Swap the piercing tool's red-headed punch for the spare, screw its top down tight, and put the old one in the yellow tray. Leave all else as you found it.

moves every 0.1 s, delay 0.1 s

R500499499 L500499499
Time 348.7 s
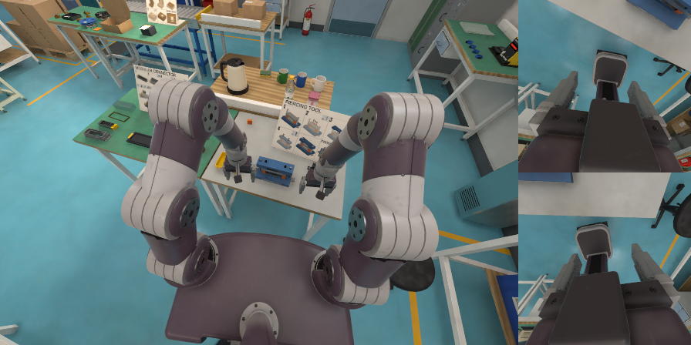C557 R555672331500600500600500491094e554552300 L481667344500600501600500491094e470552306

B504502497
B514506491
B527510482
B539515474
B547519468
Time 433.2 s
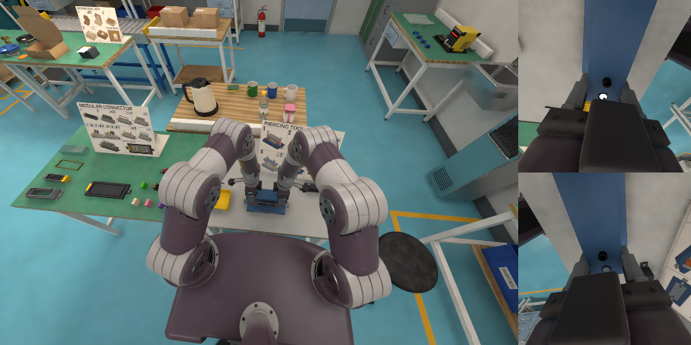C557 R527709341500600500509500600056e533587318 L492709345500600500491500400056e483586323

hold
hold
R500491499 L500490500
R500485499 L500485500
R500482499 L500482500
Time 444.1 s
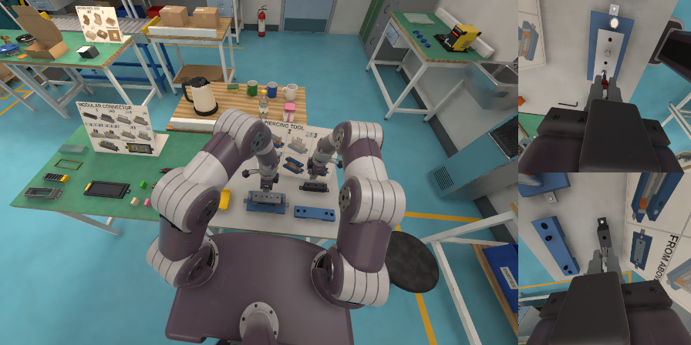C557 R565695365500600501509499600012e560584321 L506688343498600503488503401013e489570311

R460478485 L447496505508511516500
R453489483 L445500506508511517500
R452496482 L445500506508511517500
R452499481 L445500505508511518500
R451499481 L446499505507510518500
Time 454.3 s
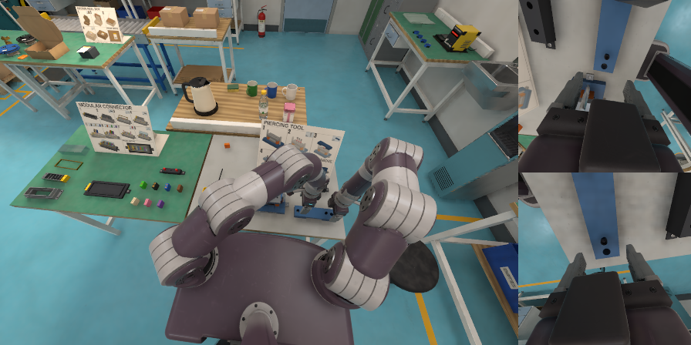C557 R588716326500600500508500600076e581590312 L552704330498600501491501400076e517592304

L500526499
L499514499
hold
hold
hold
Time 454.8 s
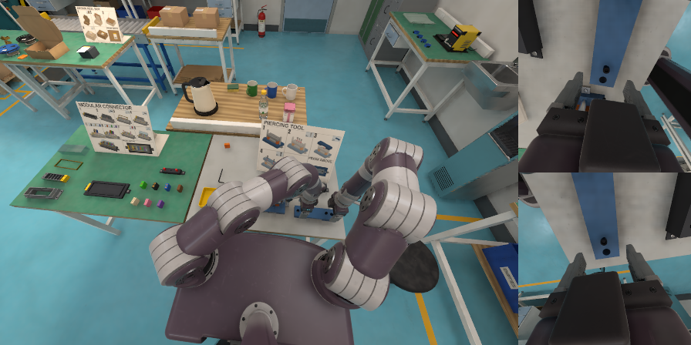C557 R588716326500600500508500600076e581590312 L553716330500600501491501400076e519602305

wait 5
R498499499 L498499499
hold
hold
hold
R499507501500501500500 L499507499500501500500
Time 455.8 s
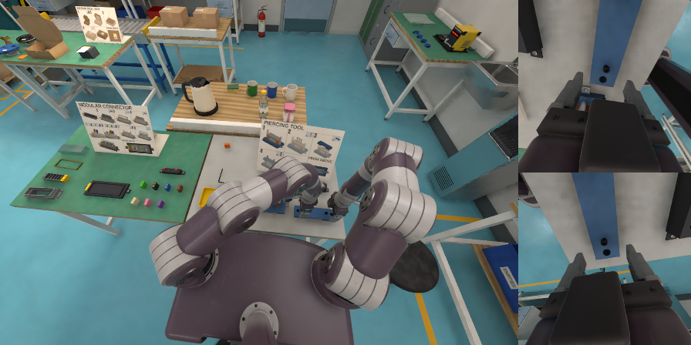C557 R587716326500600500508500600076e581590312 L553716330500600501491501400076e519602305

R499516501 L499516500500502500500
R499521501500501500500 L499521500
R499522500 L499522500
R499520500 L499521499
R499516499 L499517499
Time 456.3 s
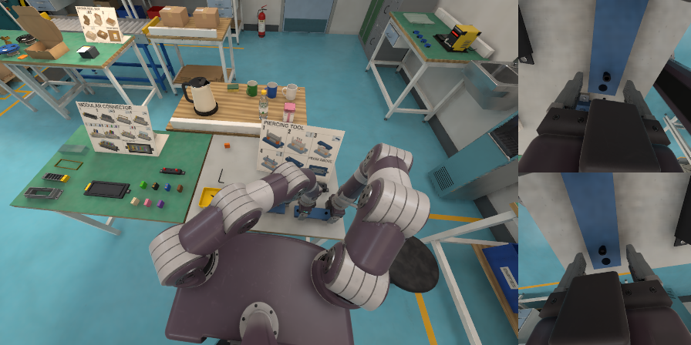C557 R587725327499600499510501600076e581599314 L553725330500600501490501401076e519611306

R499508499 L499509499
hold
R499499499
hold
R499499499500500500460 L499499500500500499460
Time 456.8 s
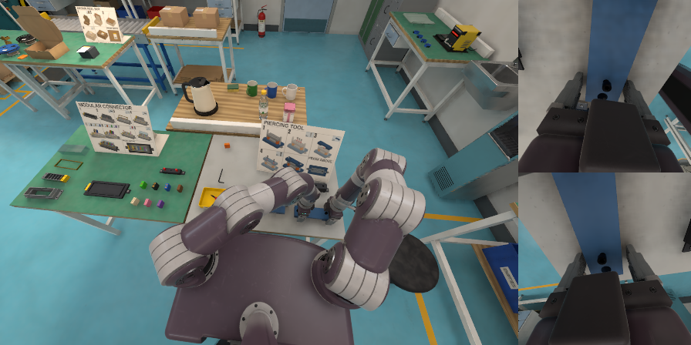C557 R587730327499600500510500600076e582604315 L553730330500600501490501401076e520616306

R499499499500500500460 L499499500500500499460
R499499499500500499460 L499499499500500500460
R499499500500500499490 L499500499500500500460
R499499500500500500490 L499500499500500500490
R499499500500500500490 L499500499500500500490
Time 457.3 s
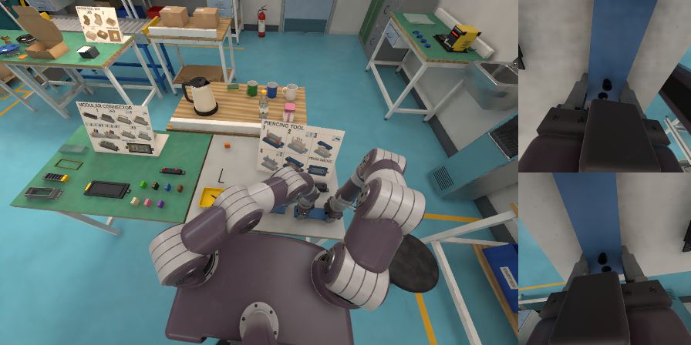C557 R587730327500600500510500600056e582604315 L553729330501600501490501401056e520615306

L499500499500500500490
hold
hold
hold
hold
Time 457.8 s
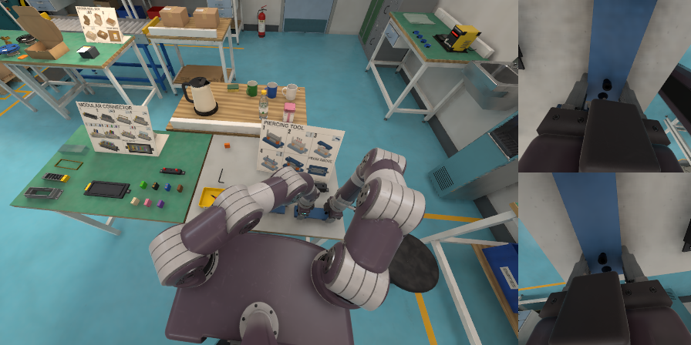C557 R587730327500600500510500600055e582604315 L553729330501600501490501401056e519615306

R499492499 L499493499
R499484499 L499484499
R500471500 L500471500
R499462499 L499462499
R498457499 L499458498
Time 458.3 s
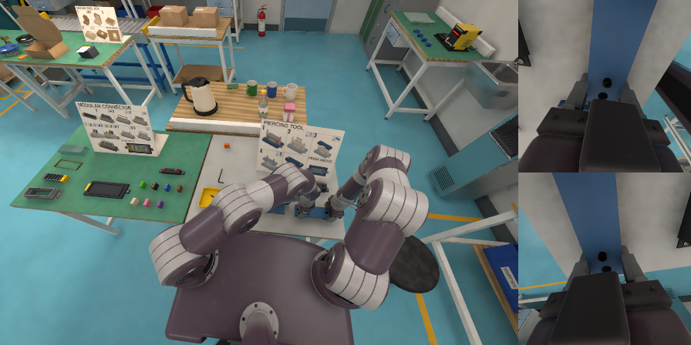C558 R587724326500600500510500600055e580598313 L552724329501600500490500401056e519609305

R499457499 L499456499
R499457500 L499456500
R498458501 L498457500
R490460503 L490460502
R480465505 L480464504
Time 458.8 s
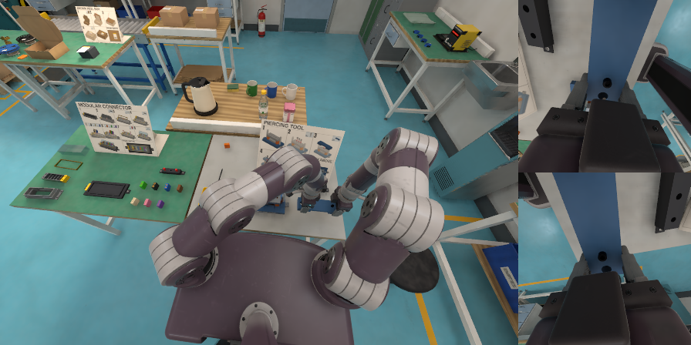C557 R587702326500600500510500600056e577578307 L552702329500600500490501401056e516590304

R468477508 L468476507
R458488511 L458484510
R454495512 L454491511
R455498512 L455494511
R455499511 L455496510
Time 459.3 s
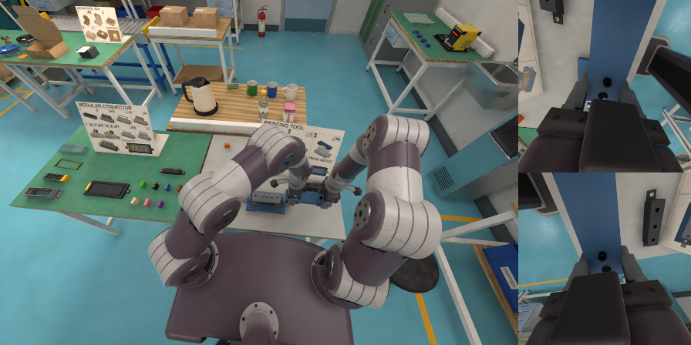C557 R569692331499600500509501600056e564569307 L534692334501600501490501401056e505577307

R455498511 L455496510
R454497511501499500500 L454496510500499500500
R453497512 L453496511
R454498511 L454497511
R456498511 L456498510
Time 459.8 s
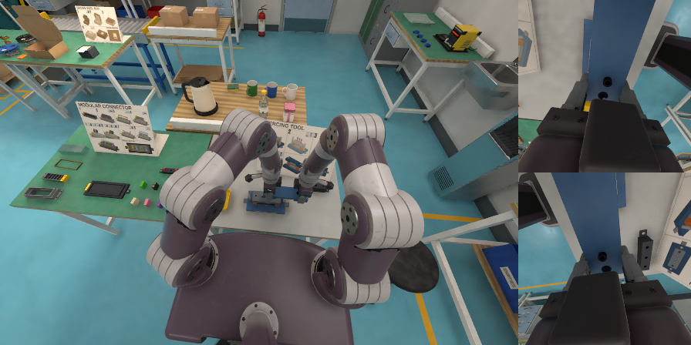C557 R544693337500600499509501600056e546571310 L509692340501600501491501400056e491572313

R463500509 L463499508
R472502506 L472502506
R484506503 L484506503
R494509501 L494508501
R499505499 L499505499
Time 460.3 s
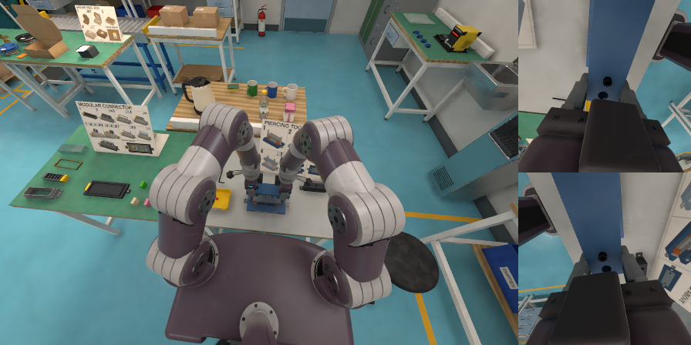C558 R527695341500600499509501600056e535575312 L492695344501600500491500400056e482573319

hold
R500493499
hold
hold
hold
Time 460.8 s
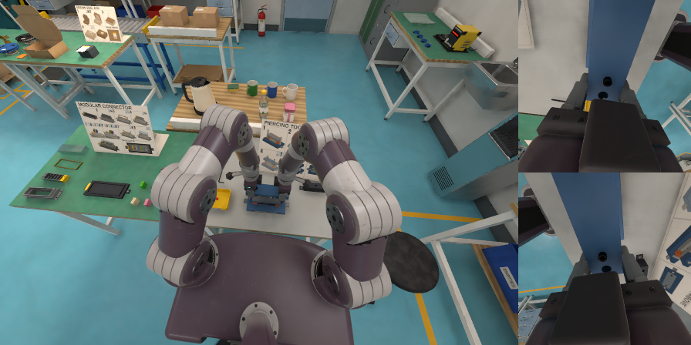C557 R526697341500600500509500600056e534576312 L492696345501600501491501400056e481574320

hold
hold
hold
R499499498 L499501498501499501500
R499504498 L499506498501499502500
